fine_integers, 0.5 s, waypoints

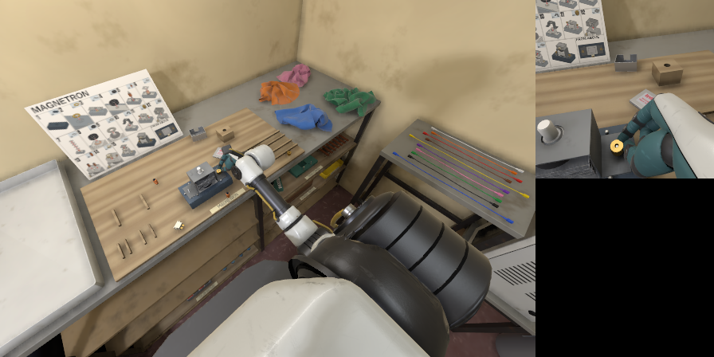R 538 -238 72, 29 57 -77, 89 -45 1, 0, tips 7 51 118, 16 58 125, 7 45 64, -10 42 56, -22 42 51. Base. Head -41 53. Camera 48 -55 677, 45 -39 -80, -65 -76 0
53784,-23790,7242,-22650,-14048,-8247,0,677,5068,11774,1581,5820,12546,666,4485,6375,-1033,4246,5633,-2169,4151,5143,0,0,0,-7102,9264

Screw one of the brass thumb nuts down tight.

53865,-23479,7028,-22566,-14059,-8243,2619,2095,1171,12508,1506,6791,12556,669,4285,7228,-1022,4049,6422,-2096,3856,5686,2,-16,-5,-7091,9260
